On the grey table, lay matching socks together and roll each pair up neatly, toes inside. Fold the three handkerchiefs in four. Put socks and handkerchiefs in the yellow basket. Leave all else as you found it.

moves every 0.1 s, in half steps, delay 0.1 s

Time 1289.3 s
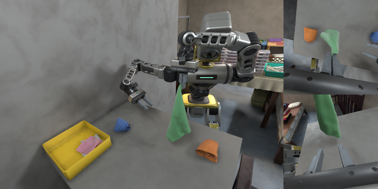C527 R504612426568550446438500422040e486572523 L544571399495600494420500560002e617529411

hold
hold
L500500500504486498500
L502500498508474499500
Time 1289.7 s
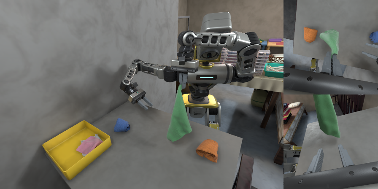C527 R504612426568550446438500422040e486572523 L544571399495600494420500560002e617529411

L502502498508470497500
L502500500508468497500
L500500502508468497500
L500500500508468499500
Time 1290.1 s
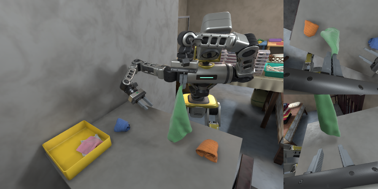C527 R504612426568551446438500422040e486572523 L544571398497600498411498545002e615530411

L502502498508468499500
L502500500510468497500
L502500500510470497500
L500502500508470497500
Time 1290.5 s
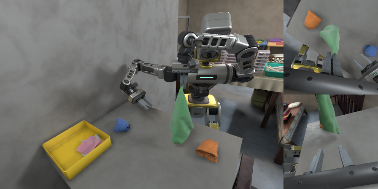C527 R504612426568551446438500422040e486572523 L544571399499600505402498519002e614531410

L502500500508468497500
L500500500508468499500e499512488
L500500500508470499500
L502500498510470501500
